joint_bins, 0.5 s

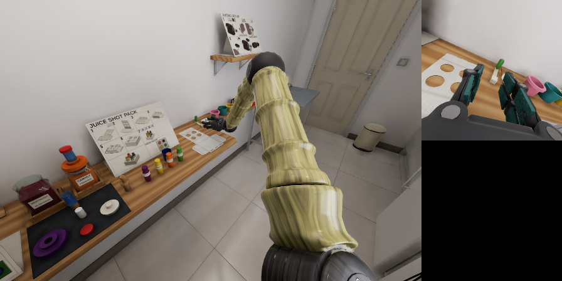R joints 126 36 -14 83 125 -42 14, 924 -682 94, 95 2 -30, 8 -98 18, 43. Torso joints 649. Base. Head -39 34. Camera 119 -57 636, 64 -52 -56, -63 -78 0

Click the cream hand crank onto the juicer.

101 130 149 88 119 160 183 98 128 128 128 128 128 128
